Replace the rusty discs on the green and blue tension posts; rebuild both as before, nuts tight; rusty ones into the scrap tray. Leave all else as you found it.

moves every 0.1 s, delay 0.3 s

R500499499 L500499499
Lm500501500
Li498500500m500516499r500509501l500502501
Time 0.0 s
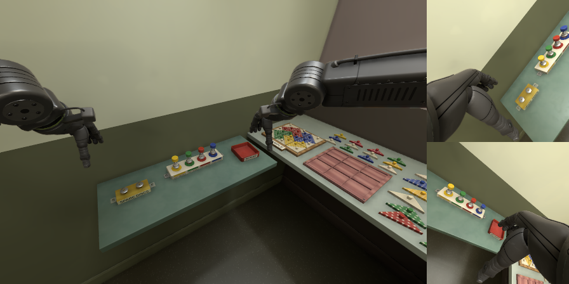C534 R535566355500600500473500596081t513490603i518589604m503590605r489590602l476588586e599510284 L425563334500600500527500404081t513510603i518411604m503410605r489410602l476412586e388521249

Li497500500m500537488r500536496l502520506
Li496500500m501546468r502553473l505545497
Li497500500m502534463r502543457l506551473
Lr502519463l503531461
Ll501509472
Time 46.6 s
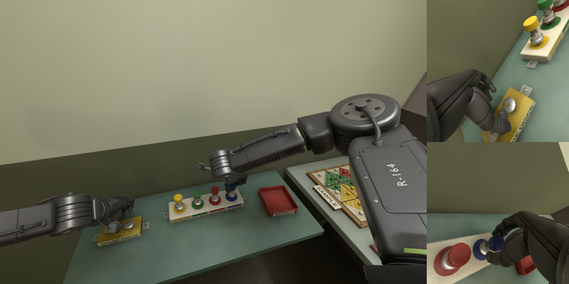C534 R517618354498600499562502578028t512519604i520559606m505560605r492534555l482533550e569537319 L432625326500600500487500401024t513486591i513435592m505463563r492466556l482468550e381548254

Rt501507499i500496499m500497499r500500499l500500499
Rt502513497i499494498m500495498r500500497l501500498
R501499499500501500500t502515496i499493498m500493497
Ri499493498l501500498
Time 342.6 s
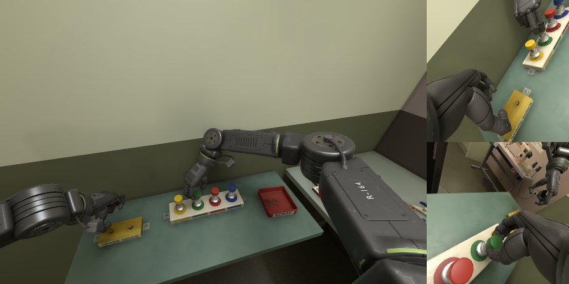C534 R486618346500600500424500435021t512523604i520557605m505557605r492536547l482535543e563559323 L432609318500600500486500401024t513486591i514435592m505463562r492466555l482468550e375558242

R501502499500512500500
R501502500500524500500
R501502500500542500500e528487494 Le500501501
R501502500501555500500i499494498
R501502500500559500500
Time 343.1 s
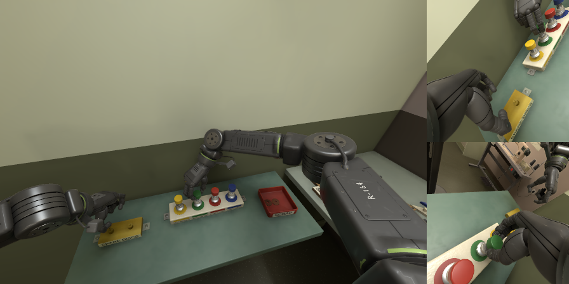C534 R486618346500600500420500441021t512523604i519557605m505556605r492536547l482535543e563559323 L432609318500600500486500401024t513486591i514435592m505463562r492466555l482468550e375558242

R501501499500555501500e510457493
R501501499500550502500e498453494
R501502499500546502500e495466496
R501502498499545501500t498513497i499493499e499493499
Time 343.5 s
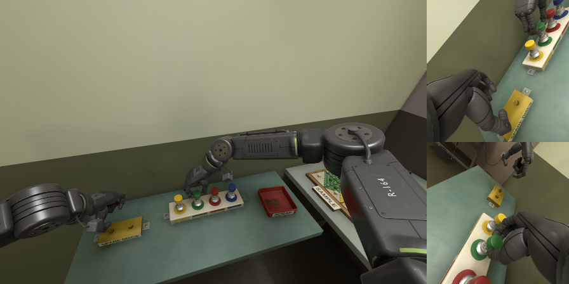C534 R486618346502600501400502494021t514523604i520557605m505556605r492536547l482535543e572552321 L432609318500600500486500401024t513486591i514435592m505463562r492466555l482468550e375558242

R501502499500545501500e503516502
R501501500501552501500
R501501501502561501500
R501501501502568501500e467513510
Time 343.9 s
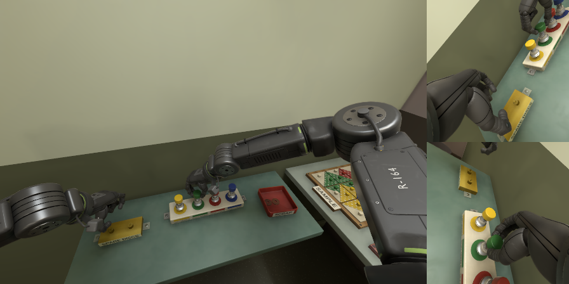C534 R487618346502600499411502545021t512523604i520557605m505556605r492536547l482535543e572541320 L432609318500600500486500401024t513486591i514435592m505463562r492466555l482468550e375558242

R501501501502571501500e451499510
R501502500502572501500e434478506
R501502500502573500500e424467500
R502501500502573499500t502514496m500494498e418463492
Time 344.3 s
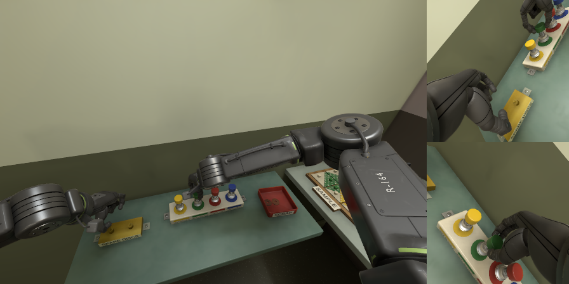C534 R486618346501600498458502591021t512523604i520557605m505556605r492536547l482535543e569548322 L432609318500600500486500401024t513486591i514435592m505463562r492466555l482468550e375558242

R502501500501573498500e418466484
R502500500501565499500e428474481
R502500500501554499500t501513497i499495499m500495499e442483481
R502500500501534500500t500506499i500498500m500498500
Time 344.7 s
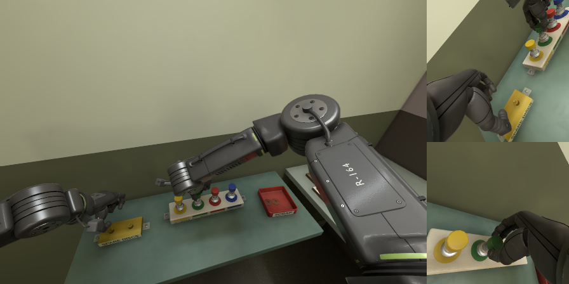C534 R486618346499600499537501593021t512523604i520556605m505556605r492536547l482535543e547539322 L432609318500600500486500401024t513486591i514435592m505463562r492466555l482468550e375558242

R502500500501515500500t499500500i500501500m500501500e480495492
R501499499501498500500t500499500i500501500
R500498498500486499500t501499500i500502500m500502500
R500497498500469500500t501499500i500503500m500503500
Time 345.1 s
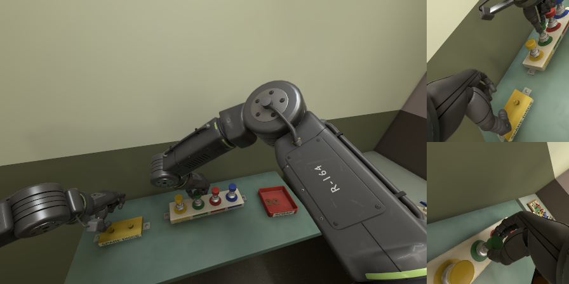C534 R487618346500600500580501560022t511522605i520556605m505556605r492536547l482535543e528531317 L432609318500600500486500401024t513486591i514435592m505463562r492466555l482468550e376558242

R500497499500451500500t500497500i500504500m500504500e528488503
R501498499500438500500i500502500e549497510
R501499498500431500500i500501500r500500501l500500501e564508514
R501500498500429501500t501499500i500501500r500499504l500499503e578525516
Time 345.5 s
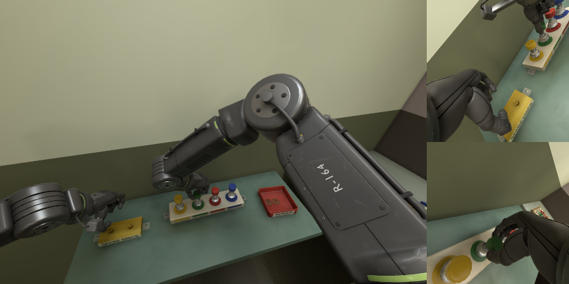C534 R486618346500600500567500574027t512520605i520559605m505559605r492536547l482535543e528528315 L432608318500600500486500401024t513486591i514435592m505463562r492466555l482468550e376558241

R501499498500428501500r500499503e583534512
R501499499500428501500m500501500r500499505l501499504e578534505
R502499500501428501500r500499504l500500503e566527498
R502499500501434502500r500499504
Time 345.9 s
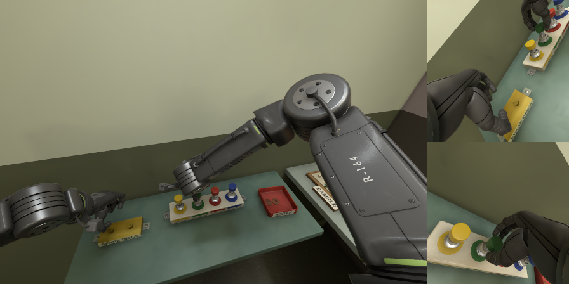C534 R486618345501600499496501600031t512517605i520561605m505561605r492535550l481534545e546529319 L432608318500600500486500401024t513486591i514435592m505463562r492466555l482468550e375558242

R502499500501442502500l500500501
R501498501500450502500l501499502e510497497
R500498502501454502500e511516501
R499498503500455502500e516542504
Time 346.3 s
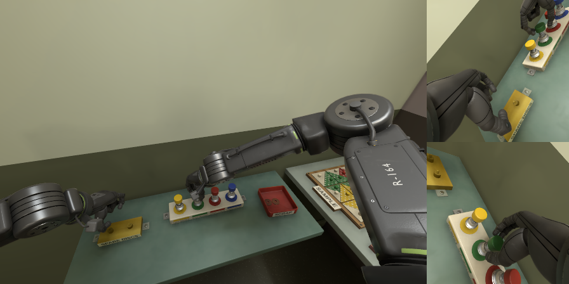C534 R486618345502600499427502568032t512517605i520562605m505562605r492534555l481534548e567538320 L432608318500600500486500401024t513486591i514435592m505463562r492466555l482468550e375558241

R500498502500453502500e514557505
R501499500500448502500
R502499498499440502500
R501499498499439502500t500506500i500495500m500496500
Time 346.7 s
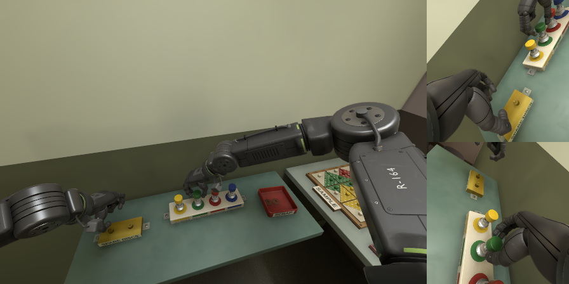C534 R486618346502600500402502521032t512517605i520562605m505562605r492534555l482533550e572541319 L432609318500600500486500401024t513486591i514435592m505463562r492466555l482468550e375558242

R499498497499446502500
R499498498499460502500i500495500m500496500e470512506
R500499498500477501500t500500499i500495500m500496500
Ri500497500m500496500
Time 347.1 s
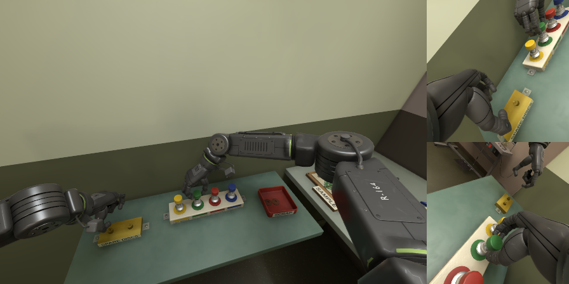C534 R486618346501600500409501459027t513520605i520559605m505560605r492534555l482533550e570558321 L432609318500600500486500401024t513486591i514435592m505463562r492466555l482468550e375558241

R501499499501496500500t500501500i500501500m500496501
Rt500502500i500498500m501500500
Rt500508499i499495499m500498499r500500499l500500499
R501500499500500500500t501509498i499494499m500497498r500500497l500500498
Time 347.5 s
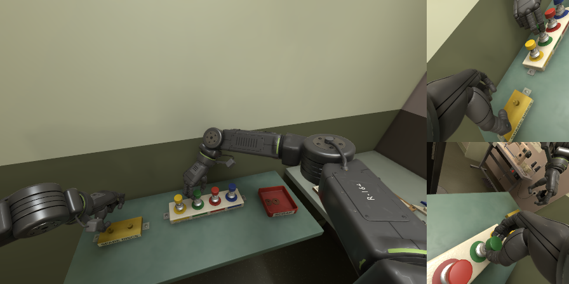C534 R486617345500600500423500436024t513519604i520556606m505556605r492534555l482533550e563560323 L432608318500600500486500401024t513486591i514435592m505463562r492466555l482468550e375558241

Rt501510497m500496498
R500499499i499494498l501500498
R500499499500505500500r500500498l501500498
R500499499500516500500r500500498
R501499500500531500500t501510498r500500498l500500498
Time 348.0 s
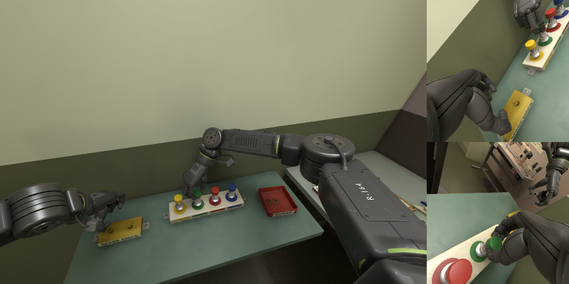C534 R486617345500600500424500435022t513521604i520555606m505555605r492534553l482533548e563560323 L432608318500600500486500401024t513486591i514435592m505463562r492466555l482468550e375558241

R501499500501549500500e532483493
R501500500501558500500t501511498r500500498l500500498
R501499499501559501500t500512497i499493498m499495498r500500498e522461492
R501499499500556502500t500513497i499492498m499494498l500501498
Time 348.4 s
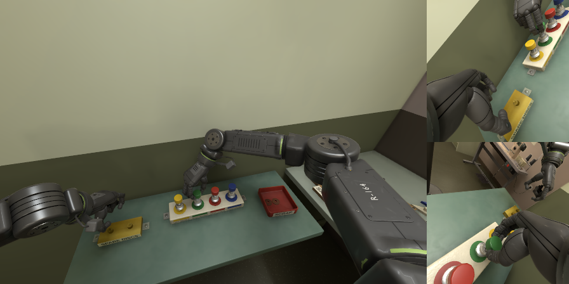C534 R486617345500600500415500447022t513521604i520555605m506555605r492533551l483533546e566560322 L432608318500600500486500401024t513486591i514435592m505463562r492466555l482468550e375558241

R501499498500552502500r499501499e500465496
R501499497499551502500e502490498
R500499498499551501500l500501499
R500499499500557501500t502513497r500501499
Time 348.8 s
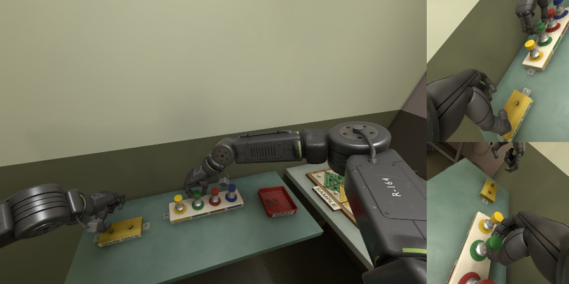C534 R486618346502600501400502510021t513522604i520555605m505555604r492533549l482533544e574549320 L432609318500600500486500401024t513486591i514435592m505463562r492466555l482468550e375558242

R500499500501564501500
R500499500502570501500e465507510
R500499499502572501500e446491510
R500499499502573500500e430472506
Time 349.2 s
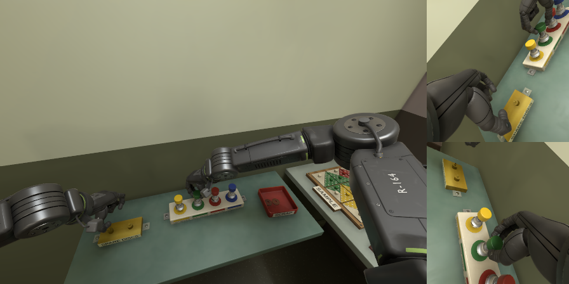C534 R486618345502600498422502563020t511523604i521555605m504556605r491534548l482535543e574547319 L432609318500600500486500401024t513486591i514435592m505463562r492466555l482468550e375558241

R500499499501573499500e420461499
R501499499501573498500e415458490
R501499499501572498500t504512497i498492498m500493498r500501500e416462482
R501498499501564498500e427472479
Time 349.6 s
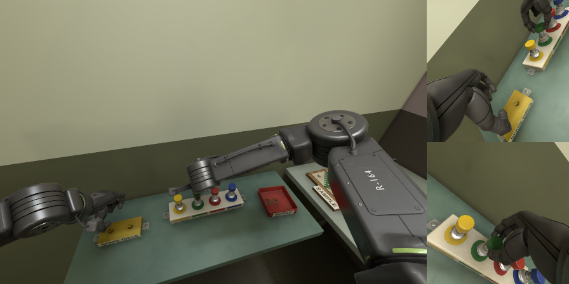C534 R486618345499600498489502599020t511523604i521555605m504556605r492535547l482535543e560545323 L432608318500600500486500401024t513486591i514435592m505463562r492466555l482468550e375558241

R500498499501552499500t503511497i499493498m500494498e443481480
R500498499501532499500t500505499i500497499m500498499
R500499499500513500500t499500500i501500500m500501500r500499500
R500499498500497500500t500499500i500502500m500502500
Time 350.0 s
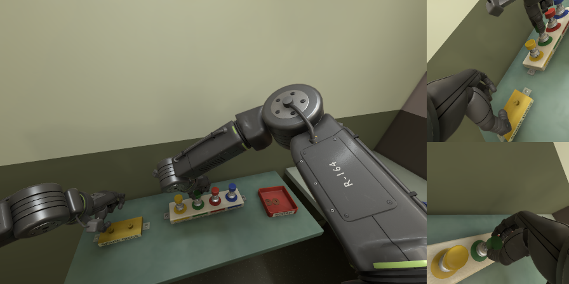C534 R486618346499600499563501578021t513522604i520555605m504555605r492535547l482535543e535532319 L432609318500600500486500401024t513486591i514435592m505463562r492466555l482468550e375558242

R500499498499485500500t500499500i500502500m500502500
R501499499500467499500t500498500i500503500m500502500e512488499
R501500499500450499500t500496500i500504500m500504500e533493506
R501500498500437500500t500497500e556506514
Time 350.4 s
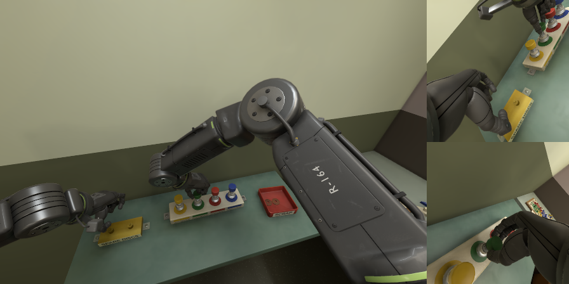C534 R486618346500600500580500560024t511521604i521556605m504557605r492535547l482535543e527530315 L432609318500600500486500401024t513486591i514435592m505463562r492466555l482468550e375558242

R501500498499431501500i500503500m500502500r500500502l500499502e571516517
R501499498500428501500t501499500i499501500r500499505l500499503e580527515
R501499499500427501500m501500500r500499504l500499505e580532509
R501499499501427501500e574531502
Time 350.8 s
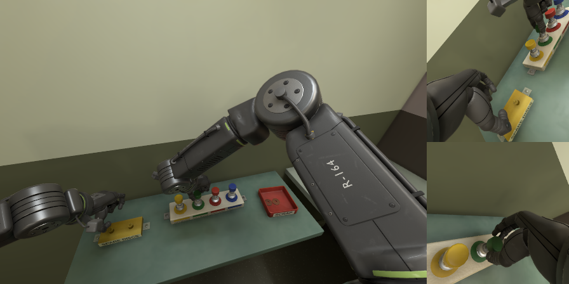C534 R486618346501600500544500590031t512518604i521561605m504561605r492535547l482535543e536528317 L432609318500600500486500401024t513486591i514435592m505463562r492466555l482468550e376558242

R502499499501428501500r500500502e559523497
R502499500501435501500l500500501
R502499500500444502500r500500502l500500501
R501498501500452502500r500500502l500500501e507493496
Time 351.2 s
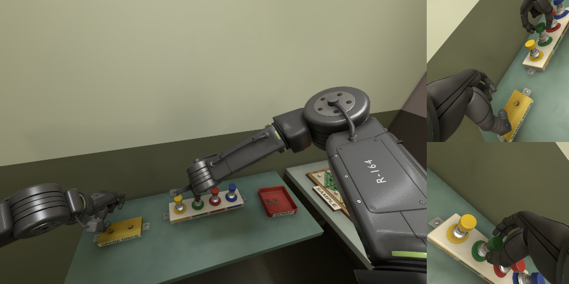C534 R486618345501600498464502593032t512517604i520562605m505561605r492534552l482533547e560536321 L432609318500600500486500401024t513486591i514435592m505463562r492466555l482468550e375558241

R500497502501456502500e511514500
R499497503501456502500l501499501e518542503
R500498501500454502500r500500501
R502499500500448502500
